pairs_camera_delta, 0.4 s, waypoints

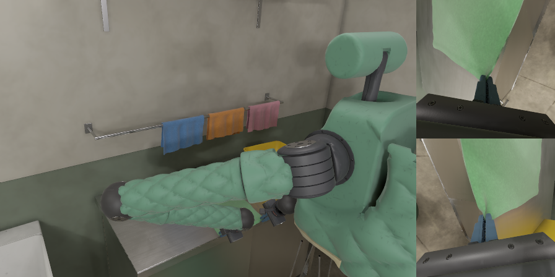R 264 383 1486, -36 51 79, -41 -84 36, 4. L 63 421 1377, -35 51 79, 41 84 -36, 3. Base. Camera 948, 3 -92 -40

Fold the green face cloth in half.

R: position x=-3 y=-17 z=+0 rotation rx=-0.8 ry=+0.3 rz=-0.7 grip=-3 | L: position x=-4 y=-15 z=+1 rotation rx=-0.7 ry=+0.0 rz=-0.1 grip=-1 | base forward=+0 left=+0 turn_left=+0.0
